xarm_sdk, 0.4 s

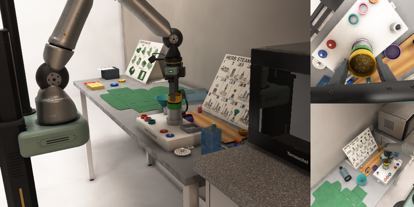R 477 -118 160, 0 0 -100, 64 77 0, 57. Base. Camera -117 -1217 491, 40 87 -28, 90 -43 -4
arm.set_servo_cartesian([477.4, -117.8, 160.2, -179.8, 0.1, 139.9])
arm.set_gripper_position(440)
base.move(0.0, 0.0, 0.0)

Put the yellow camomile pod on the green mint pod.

arm.set_servo_cartesian([477.5, -117.8, 149.6, -179.8, 0.1, 139.9])
arm.set_gripper_position(345)
